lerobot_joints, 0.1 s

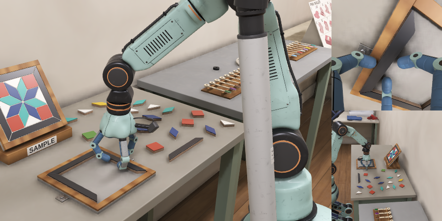R joints -29 2 121 -9 46 -55, 326 178 14, 2 1 -100, 1 100 1, 38, tips 0 -27 133, 23 14 132, -23 13 133. Torso joints 123. Base. Camera -327 895 597, 53 -75 -40, -80 -59 5
{"j1.pos": -29.1, "j2.pos": 2.0, "j3.pos": 120.8, "j4.pos": -8.6, "j5.pos": 45.6, "j6.pos": -55.0, "grip.pos": 27, "thumb_x.pos": 0.0, "thumb_y.pos": -27.0, "thumb_z.pos": 132.5, "index_x.pos": 23.0, "index_y.pos": 13.9, "index_z.pos": 132.5, "middle_x.pos": -23.0, "middle_y.pos": 13.4, "middle_z.pos": 132.7, "t1.pos": 123.2, "forward.pos": 0.0, "left.pos": 0.0, "turn_left.pos": 0.0}

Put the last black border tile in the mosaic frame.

{"j1.pos": -29.2, "j2.pos": 1.6, "j3.pos": 120.5, "j4.pos": -8.6, "j5.pos": 46.3, "j6.pos": -55.1, "grip.pos": 27, "thumb_x.pos": 0.0, "thumb_y.pos": -27.6, "thumb_z.pos": 132.0, "index_x.pos": 23.4, "index_y.pos": 13.9, "index_z.pos": 132.6, "middle_x.pos": -23.4, "middle_y.pos": 13.5, "middle_z.pos": 132.8, "t1.pos": 123.2, "forward.pos": 0.0, "left.pos": 0.0, "turn_left.pos": 0.0}
